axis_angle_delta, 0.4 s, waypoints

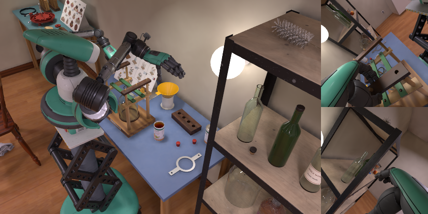R 316 -358 1379, 22 -43 -88, 40 -78 48, 96, tips 15 -12 123, 21 106 124, 4 106 125, -13 107 122, -28 104 102. L 347 236 1094, 10 -3 -99, -9 99 -4, 27, tips 15 -26 124, 23 -69 125, 6 -69 125, -10 -43 56, -22 -42 50. Base. Camera -300 -1093 2045, 46 60 -66, 80 -60 1

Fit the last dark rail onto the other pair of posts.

right position: 0.0 0.0 0.0; thumb: 0.0 0.0 0.0; index: 0.0 0.0 0.0; ring: 0.0 0.0 0.0
left position: 0.0 0.0 -1.1; rotation: -0.12 -0.96 0.27 0.1; gripper: 1.3; thumb: 0.1 -1.4 -0.4; index: -0.1 0.7 -0.2; middle: 0.0 0.7 -0.2; ring: 0.0 0.1 0.1; little: 0.0 0.0 0.0
